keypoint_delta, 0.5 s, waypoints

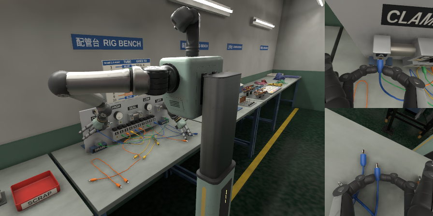R 213 628 1284, 60 72 -34, -27 -22 -94, 8, tips 0 -16 129, 23 101 130, 0 9 131, -23 101 130. L -439 478 1055, -46 76 46, 71 0 70, 8, tips 0 16 128, 23 -104 128, 0 -10 131, -23 -99 132. Base. Camera 637, -1 29 96, 100 2 0

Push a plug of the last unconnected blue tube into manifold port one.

R500502500498498493502501507t500518488i500488509m500473479r500490509 L507502491503500503493500493t500505499i500500500m500496500r500501501 B500500500
